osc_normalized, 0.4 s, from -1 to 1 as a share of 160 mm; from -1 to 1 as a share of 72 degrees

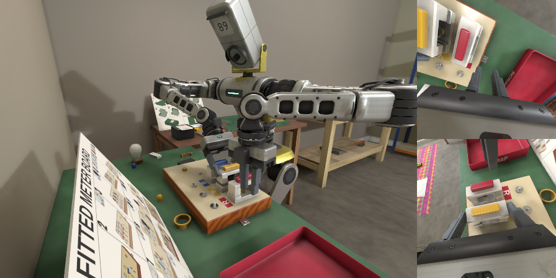R 278 219 900, -1 73 -69, 100 1 -1, 90. L 310 350 911, 0 0 -100, -18 98 0, 23. Base. Camera 621 705 1183, -46 -84 -29, -87 49 -2

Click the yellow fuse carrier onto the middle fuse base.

[0.003, 0.006, -0.087, 0.000, 0.000, 0.000, -0.44, 0.000, 0.000, 0.000, 0.000, 0.000, 0.000, 0.58, 0.000, 0.000, 0.000]
